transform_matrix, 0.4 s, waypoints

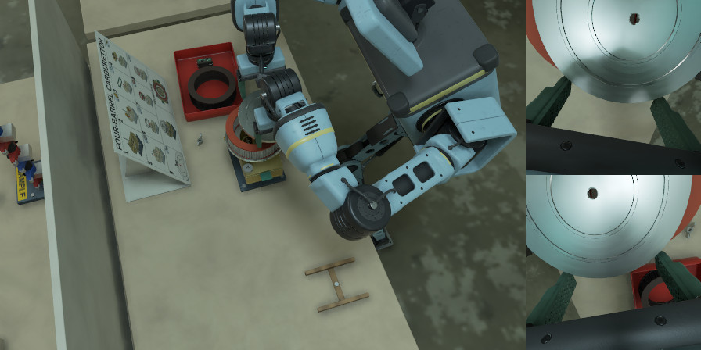R 447 -80 241, 0 4 -100, 100 -1 0, 92. L 449 75 238, -1 -5 -100, -100 2 1, 92. Base. Camera 664 686 1236, -13 -46 -88, -96 28 -1
right matrix: 0.011 1.000 -0.004 0.447 0.999 -0.011 0.045 -0.080 0.045 -0.004 -0.999 0.241; gripper: 0.092
left matrix: -0.017 -1.000 -0.013 0.449 -0.998 0.018 -0.052 0.075 0.052 0.012 -0.999 0.238; gripper: 0.092
base: 0.000 0.000 0.000

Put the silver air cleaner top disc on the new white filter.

right matrix: 0.004 1.000 0.002 0.485 0.996 -0.005 0.085 -0.070 0.085 0.001 -0.996 0.234; gripper: 0.090
left matrix: -0.006 -1.000 -0.004 0.489 -0.996 0.006 -0.091 0.064 0.091 0.004 -0.996 0.230; gripper: 0.090
